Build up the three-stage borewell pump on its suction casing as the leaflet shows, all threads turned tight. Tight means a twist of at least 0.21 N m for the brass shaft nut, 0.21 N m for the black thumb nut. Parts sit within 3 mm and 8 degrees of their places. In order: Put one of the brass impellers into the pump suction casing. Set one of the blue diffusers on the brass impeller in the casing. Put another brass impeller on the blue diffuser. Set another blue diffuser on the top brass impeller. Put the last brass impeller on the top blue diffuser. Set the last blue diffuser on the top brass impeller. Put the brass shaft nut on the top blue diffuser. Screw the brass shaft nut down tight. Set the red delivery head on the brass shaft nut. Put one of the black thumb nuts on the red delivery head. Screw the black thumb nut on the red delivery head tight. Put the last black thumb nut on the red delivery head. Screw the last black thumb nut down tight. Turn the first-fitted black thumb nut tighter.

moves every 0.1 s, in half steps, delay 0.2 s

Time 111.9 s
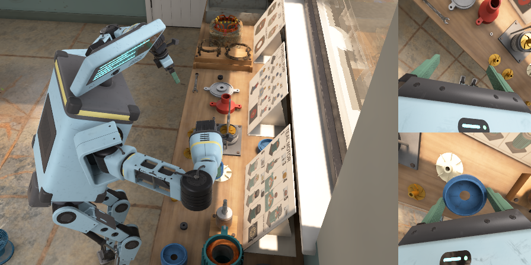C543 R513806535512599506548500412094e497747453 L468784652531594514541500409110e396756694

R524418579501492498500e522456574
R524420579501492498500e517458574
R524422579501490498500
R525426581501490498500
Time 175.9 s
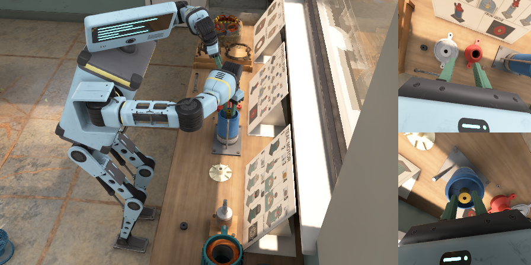C543 R532795601500600499426501567034e490744537 L524784673534594499497500400043e475750743

R500502500500600500500e501490503
R500500500499618502500
R500500500499618502500
R500500500500620500500
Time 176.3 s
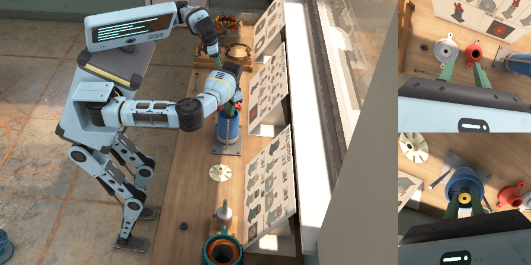C543 R532796601500600499455501589027e490743537 L524784673534594499497500400043e475750743

R500500500498620499500
R500500500498620499500
R500500500500620500500
R500500500500618500500e499488502
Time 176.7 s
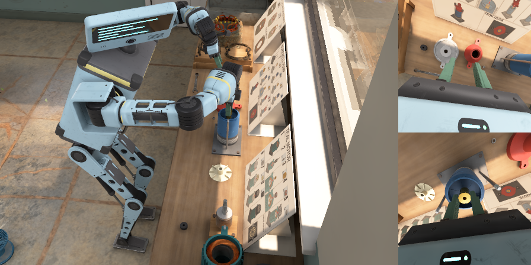C543 R532796601500600499541501591027e490742537 L524784673534594499497500400043e475750743

R500500500499618502500
R500500500499620502500
R500500500499620502500
R500500500498620499500
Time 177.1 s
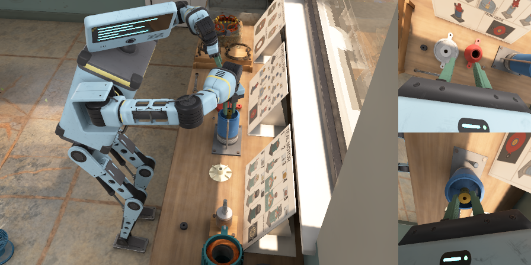C543 R532796601500600499597500526027e490740537 L524784673534594499497500400043e475750743

R500500500498620499500e498482504
R500500500499618502500
R500500500500618500500
R500500500500620500500
